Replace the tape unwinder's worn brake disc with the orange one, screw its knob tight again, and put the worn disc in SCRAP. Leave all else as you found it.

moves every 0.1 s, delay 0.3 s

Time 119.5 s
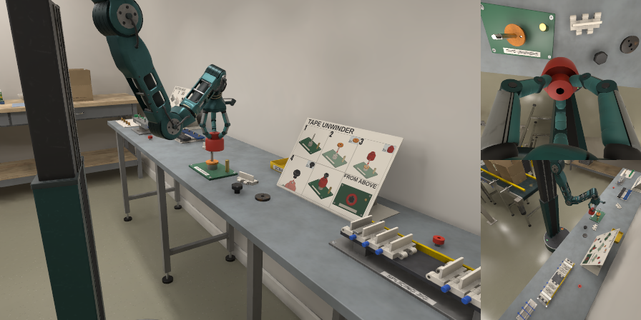C517 R473577589500600500516500401033t500474651i521512651m479512651e439556532

R491499550501491500500
R492501543501492500500i471484482m529482481
R495507530501495500500i471484482m529481481
R497513516501497500500i471484482m529481481
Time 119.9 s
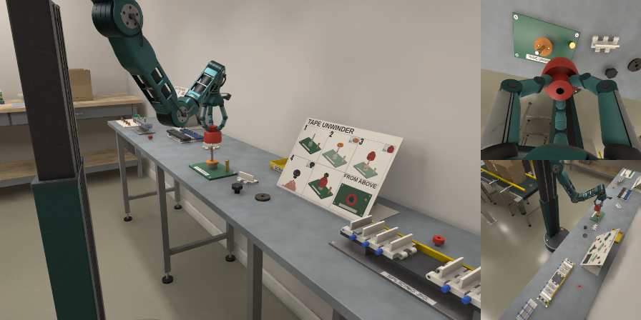C517 R469575611500600499528499404033t500474651i521512651m479512651e442549546

R499510506i471484482m529481481
R500504501i471484482m529481481
Ri471484482m529481481
Ri471484482m529481481
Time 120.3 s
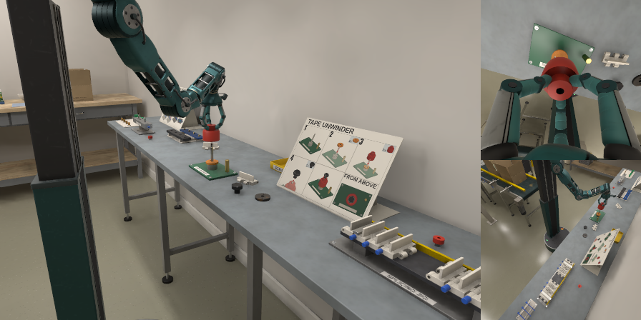C517 R467578624500600499536499407033t500474651i521512651m479512651e443543554

R500500499i471484482m529481481
R501504499i471484482m529481481
R501509499i471484482m529481481
R500514499i471484482m529481481
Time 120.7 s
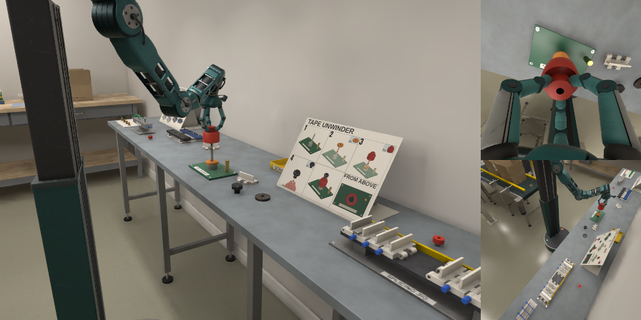C517 R467579624500600500537500407033t500474651i521512651m479512651e442543554

R500518499i471484482m529481481
R500522499i471484482m529481481
R500526500i471485482m529481481
R500528499i471485482m529481480
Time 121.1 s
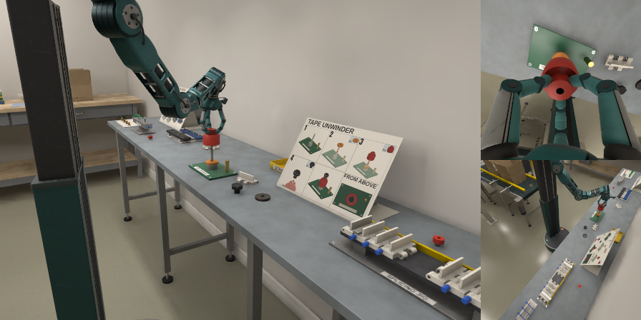C517 R467583624500600500536500407033t500474651i521512651m479512651e442544553

R500526499i471485482m529481480
R500522499i471485482m529481480
R500517499i471485482m529480481
R499513499i471485482m529480481
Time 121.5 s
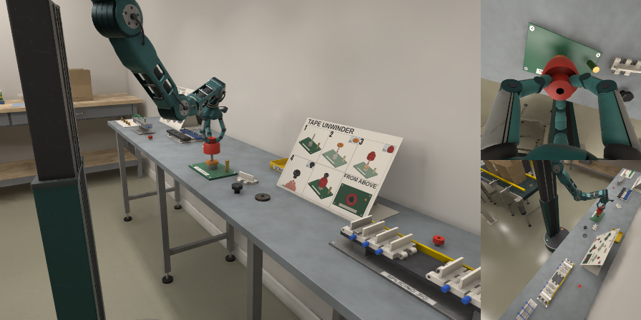C517 R467593624500600499537500407033t500474651i521512651m479512651e441546551

R499510499i471485482m529480480
R500506499i471485482m529480480
Ri471485482m529480481
Ri471485482m529480480
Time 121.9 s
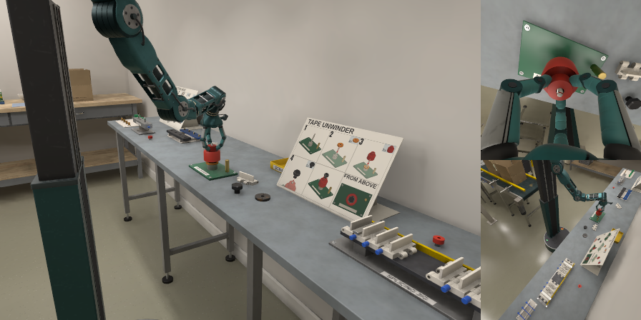C517 R467601624500600500536500407033t500474651i521512651m479512651e441546551

R500502500500500500500i471485482m529480480
Ri471485482m529480480
Rt499523489i471485482m529480480
Rt500518493i477488488m523484487
R500502499500501500500t500506498i492496497m508494497
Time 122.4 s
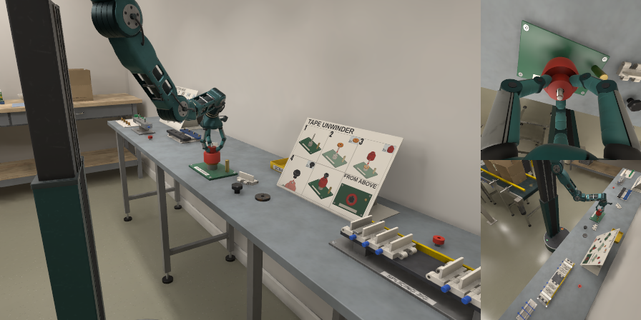C517 R467602624500600500536500407033t500474651i521512650m479512651e441546551

Rt500499500i500500501m500500501
R500502500500502500500t500499500i501500500m499500500
R500500500499502500500t500499500i501501500m499501500
R499488500t500498499i502501499m499501499
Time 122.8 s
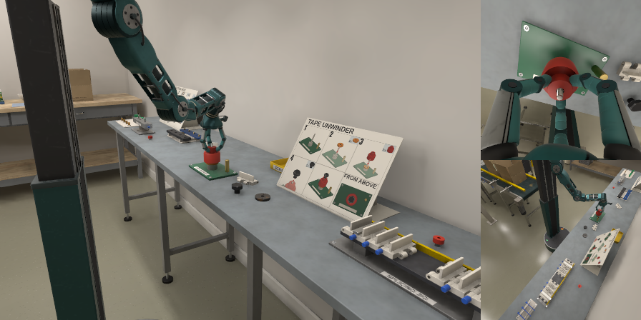C517 R467602624500600500536501407035t500474651i522513651m478513651e441546550

R500474499t500494500i506503500m494503500
R501463497t500490501i509505501m492505501
R504461491500501500500t500492501m492505501
R510471478500502500500t500496501
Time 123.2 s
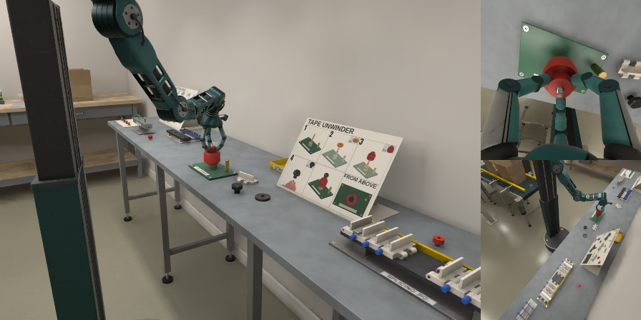C517 R467599624500600500534500406040t500471651i524514651m476514651e440546550

R517485463500502500500
R521496452500502501500
R523499448499502501500t500499500
R524500446499503500500
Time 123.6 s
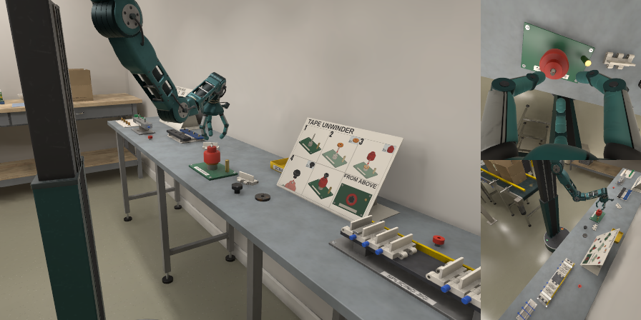C517 R470586618500600500533500405058t500462652i532519652m468519652e441547549

R524500446499503500500
R524501447499503500500
R524501447499503500500
R524503447499503500500
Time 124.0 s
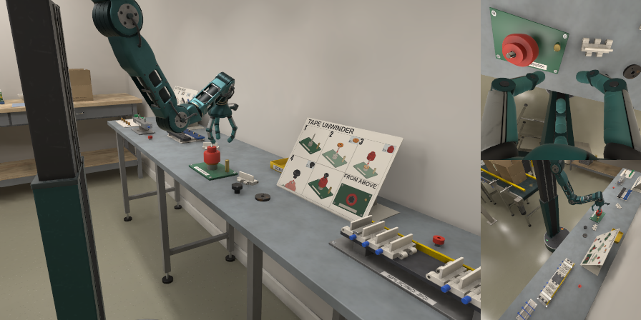C517 R479585597500600501529501404059t500462652i532519652m467519652e443553537

R523507448499503500500
R521518452
R518530459499502500500
R513543471
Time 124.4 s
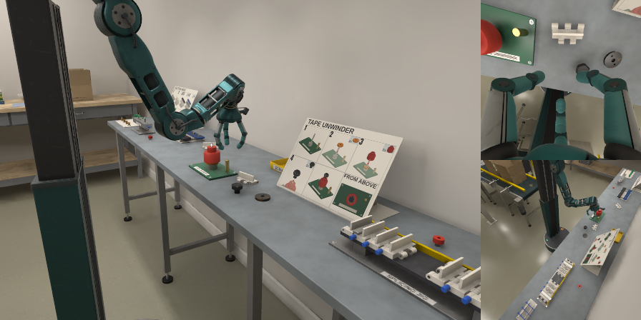C517 R489586575500600501525501403059t500461652i532519652m467519652e443556526

R508549483
R503543493
R501531498
R500517500
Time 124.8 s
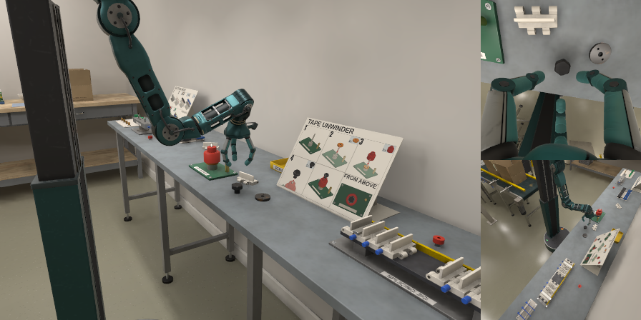C517 R496600560499600500523500403059t500461652i533519652m467519652e442558518

R500507500
hold
hold
R499511502t500502500i498499500m502499500
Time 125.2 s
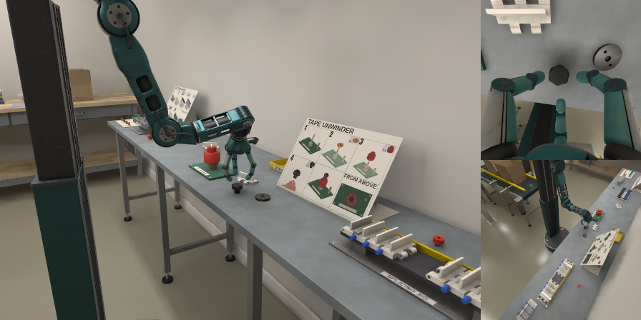C517 R496611559500600499523500403059t500461652i533519652m467519652e440559517

R498522503t500503499i496498499m504498499
R498526502t500512497i485491495m515491495
R499521501t500501500i498499500m502499500
R500512500t500510498i488493497m512493497
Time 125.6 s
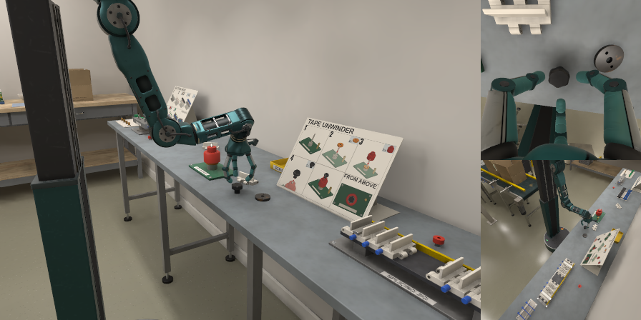C517 R496614559500600500523500403058t500462652i532518652m468519652e440559517

R500505500501500500500t500496502i507504503m493504503
Ri507504502
Rt500495501i509505502m492505502
R500500500t500501501i499499501m501499501
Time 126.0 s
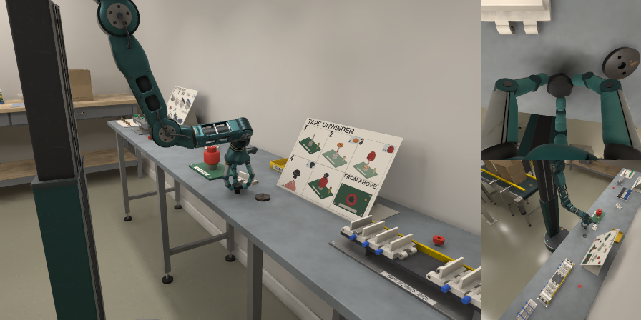C517 R496621560500600500523500403041t500469651i524514651m476514650e439559517

Rt500504500m504497500
Rt500506500i491495500m509495500
Rt500505500i495497500m505497500
Rt500505500i495497500m504497500
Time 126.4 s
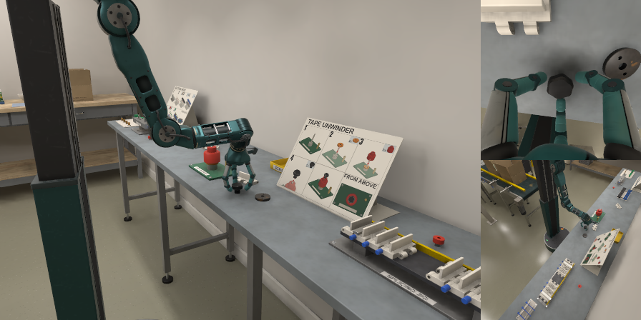C517 R496621560500600500523500403052t500466653i530517653m470517653e439559517

Rt500504499i494497498m505497498
Rt500512495i483490492m516491492
Rt500520491i474485485m525485486
R500498500t500521490i473484484m527485485
R500487500
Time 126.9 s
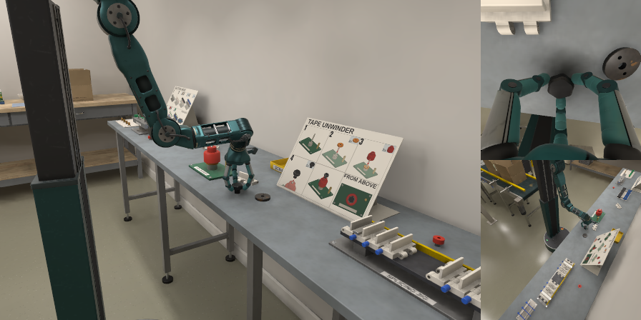C517 R496621560500600500523500403042t500471653i525514653m475514653e439559517

R500474500
R500462500
R500455500
R500452501
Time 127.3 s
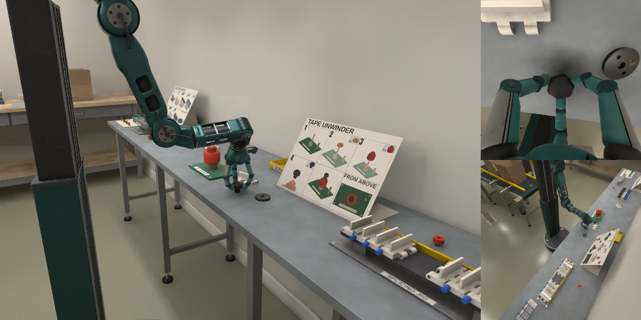C517 R496619560500600500523500403038t500472652i524514652m476514652e439559516

R499452504500498500500
R495454511499494500500
R492457520499490500500
R487469530500486501500
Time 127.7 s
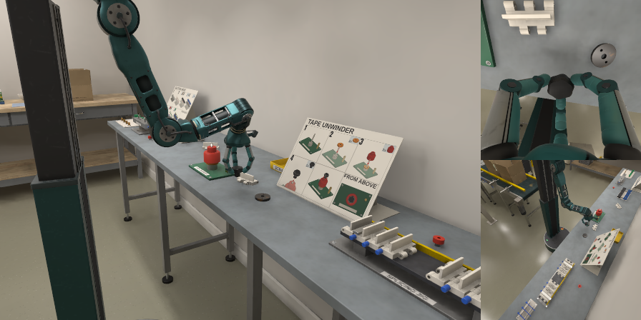C517 R496602560500600501523501403038t500472652i524514652m476514652e440559517

R484482537500482501500
R482493540500480501500
R482497540500480500500
R482499540500480500500
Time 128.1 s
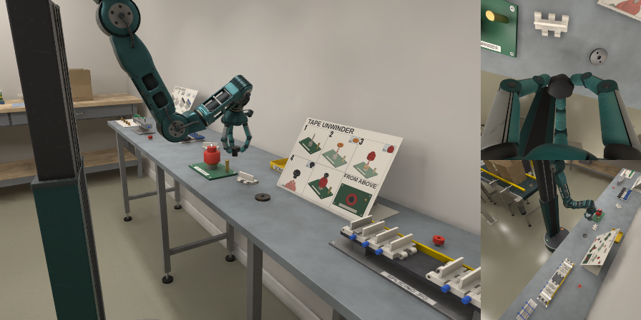C517 R493585567500600500535500406038t500472652i524514652m476514652e446556523

R482500540500480500500
R482500540501480501500
R483500540501480501500
R483499540501480500500
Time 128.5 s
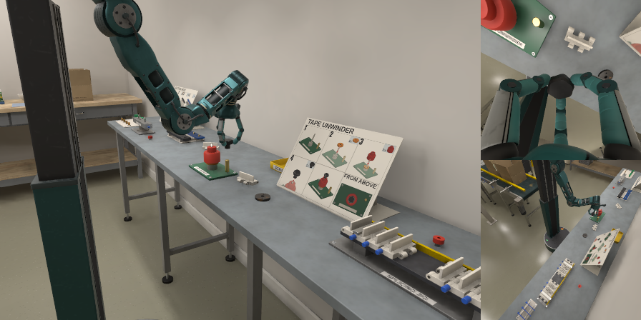C517 R485583584500600500560499420038t500472652i524514652m476514652e448552532

R482499540501480500500
R482500540500480500500
R482500540500480500500
R483499539501480500500
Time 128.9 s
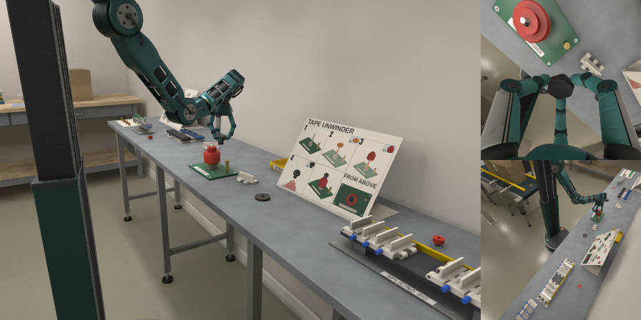C517 R478583600500600500580500441038t500472652i524514652m476514652e450546544

R485500536501482500500
R489507526501487500500
R493513515501492500500
R497511505
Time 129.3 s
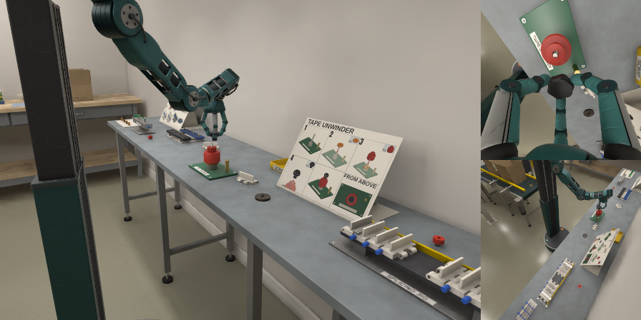C517 R470583617500600500594500466038t500472652i524514652m476514652e450537557

R499504501500499500500
hold
R500499500
R500500500
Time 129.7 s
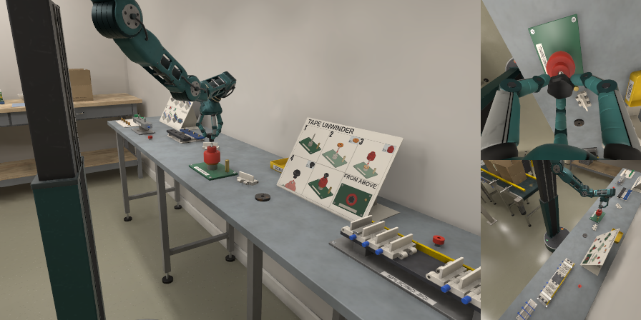C517 R467587624500600500598500479038t500472652i524514652m476514652e450530564

R500503501
R500506501
R500507501
R500507500
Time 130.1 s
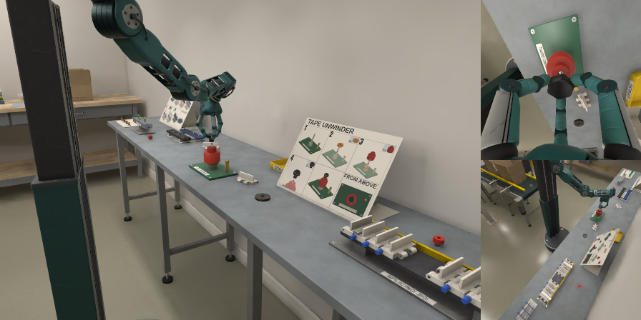C517 R467587624500600500598500479038t500472652i524514652m476514652e450530564

R500507500
R500507500
hold
R500501500
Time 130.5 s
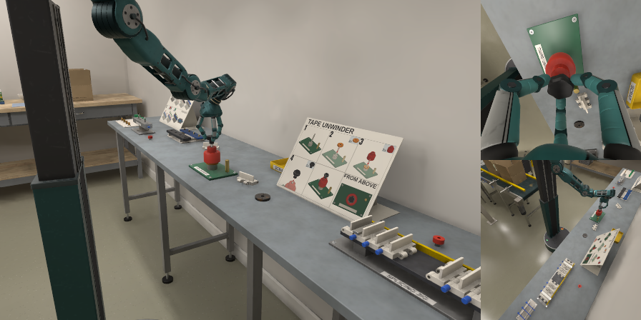C517 R467590625500600500598500479038t500472652i523514652m476514652e450530565

hold
hold
hold
R500501501500506500500
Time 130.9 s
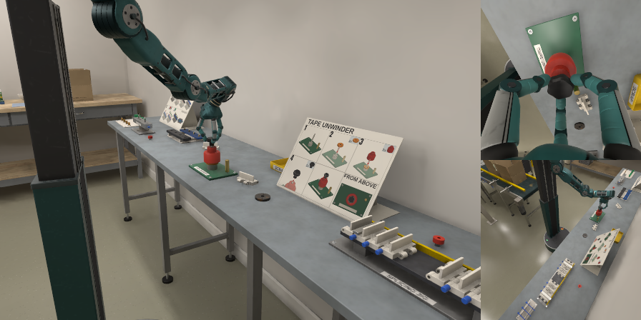C517 R467592624500600500598500479038t500472652i523514652m476514652e450530564

R500501501500513500500
R500501501501522500500
R500501501500530500500
R500501501500538500500
R500501501500543500500
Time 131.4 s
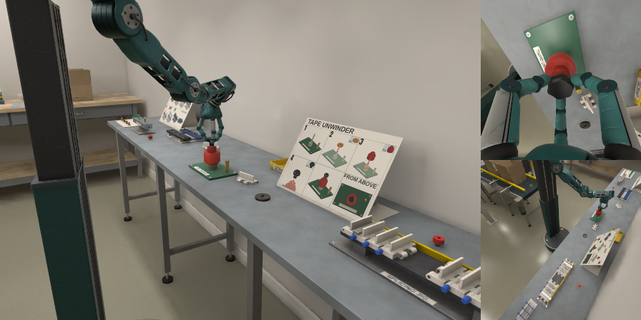C517 R467592624500600500595500468038t500472652i523514652m476514652e450531563

R500501500500545500500
R501501500500545500500
R501501500500545499500
R500501500500545499500
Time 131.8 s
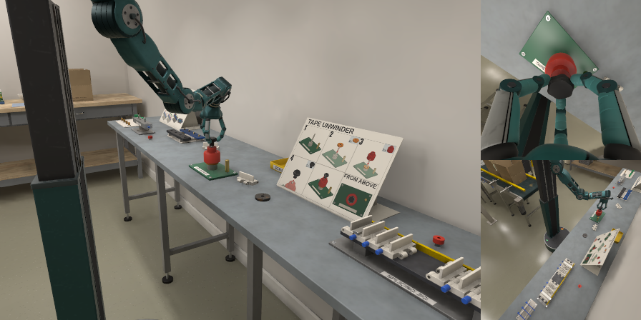C517 R467592624499600500564500424038t500472652i523514652m476514652e445540556

R501501500500545499500
R501501500500541500500
R501499500500527500500
R501497500
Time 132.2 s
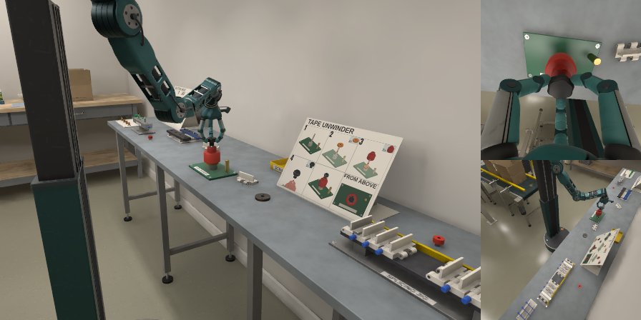C517 R467592624500600500506500400038t500472652i523514652m476514652e439547550

hold
R501497500
hold
hold
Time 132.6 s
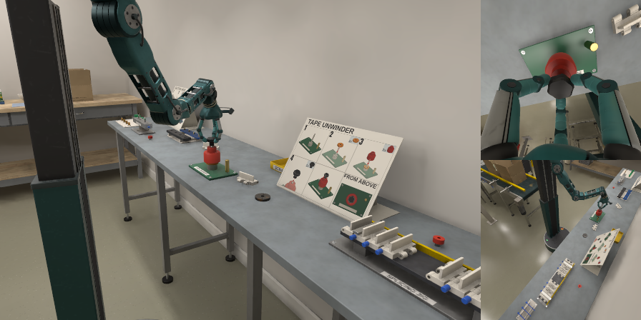C517 R467592624499600500475500403038t500472652i523514652m476514652e435549549

Rt500511496i486492494m514492494
R500498501500498500500t500499500i499500500m501500500
Ri501500500m499500500
R500499500500497500500t500498500i501501500m499501500
R500500500500496500500t500498500i501501500m499501500
R500500500500491500500
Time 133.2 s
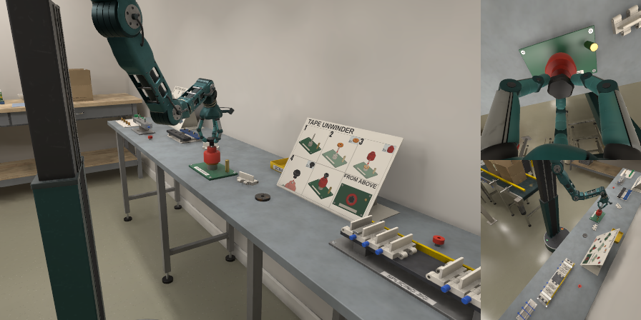C517 R467591624500600500475500403040t500471652i524514652m476514652e435549549

R500500500500474500500i501501499m499500499
R500500500500456500500t500501499
R501500500500446500500t500501500
R501500500500444501500i502501500m499501500
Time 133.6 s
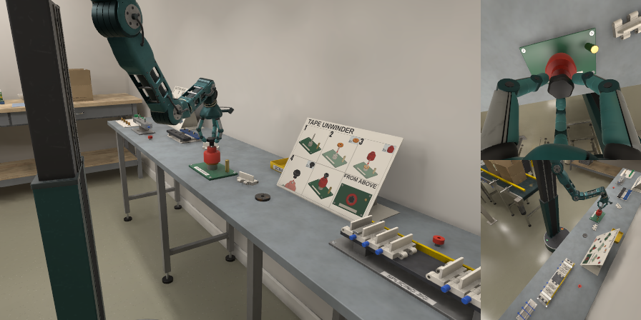C517 R467591624500600500482500402045t500468652i526515653m474515653e436549549

R501500500500444501500
R500500500500444501500
R500500500500444500500
R500499501500446501500
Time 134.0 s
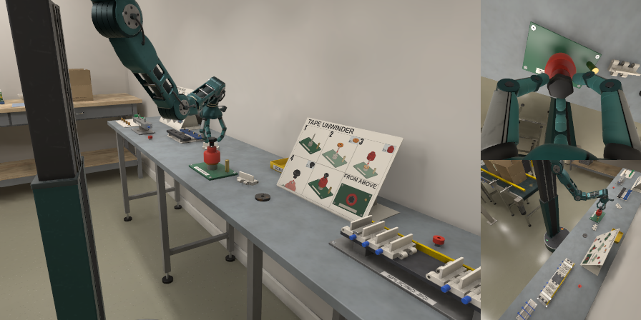C517 R467591624500600500549499413046t500469652i527516652m473516652e442544553

R500499501500453501500t500499500
R500499500500460501500
R500500500500465500500
R499499500500476500500t500499500
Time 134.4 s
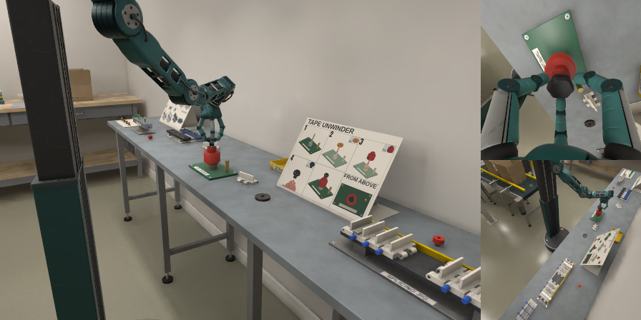C517 R467591624500600500596500473047t500469652i528516652m472516652e450531563

hold
R499501499500498500500m499501501
hold
hold
